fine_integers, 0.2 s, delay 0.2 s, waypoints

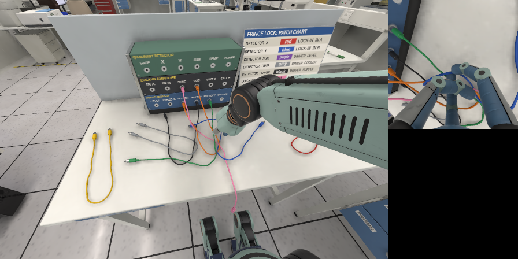R 409 45 906, 49 0 -87, -87 0 -49, 14, tips 0 29 108, 8 0 143, -8 0 143. Base. Head -9 49. Camera 96 198 1276, 65 -10 -75, -15 -99 0
40905,4530,90587,-19415,19347,-5056,1366,0,2922,10805,773,13,14279,-755,-5,14268,0,0,0,-1501,8514

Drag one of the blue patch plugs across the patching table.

41745,3391,93587,-18554,20352,-5310,0,0,2931,10871,-344,-155,13712,350,-200,13667,-14,-44,0,-1529,8509
